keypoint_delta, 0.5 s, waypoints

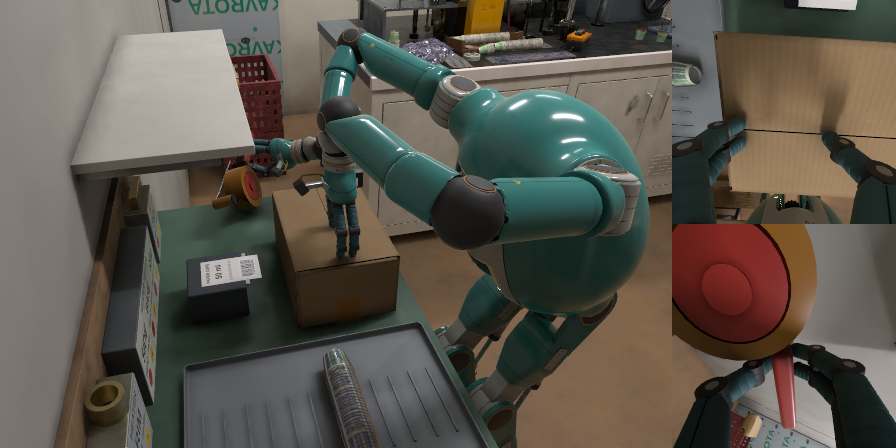R -240 622 1224, -92 28 26, -33 -92 -19, 16, tips 0 -18 145, 12 15 146, -12 15 146. L 4 572 814, 0 100 -1, -25 1 97, 83, tips 0 51 145, 12 -49 147, -12 -50 147. Base. Camera 727, 0 56 83, 100 0 0

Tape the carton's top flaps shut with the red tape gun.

R495504534469415432494443430t500525487i500480491m500479491 L499510498504500488497501517t500497500i500499501m500505500 B500500500
